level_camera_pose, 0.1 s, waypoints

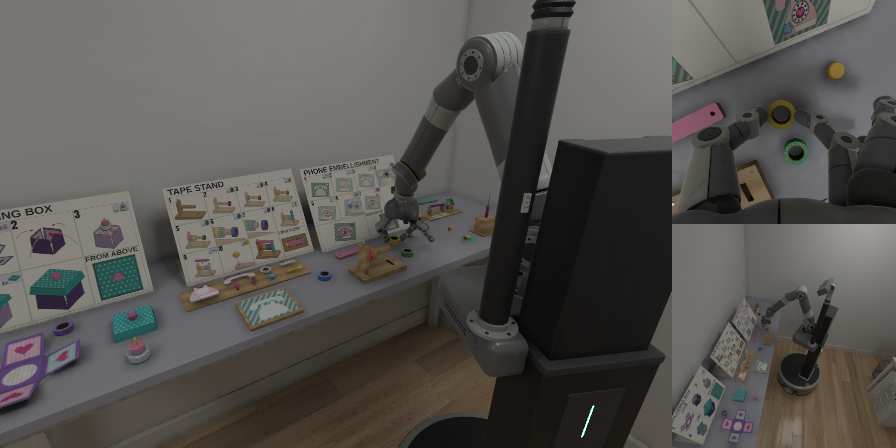R 205 541 1155, -3 94 35, 99 -1 12, 34, tips 0 -33 176, 30 117 163, 0 24 178, -30 117 163. Base. Camera 583, 0 39 92, 100 1 0
R551635539497594535599499512034t500500500i500500500m500500500r500500500 B500500500

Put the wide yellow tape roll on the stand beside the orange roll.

R552627537490596525600510501020t500508498i500492506m500490497r500492506
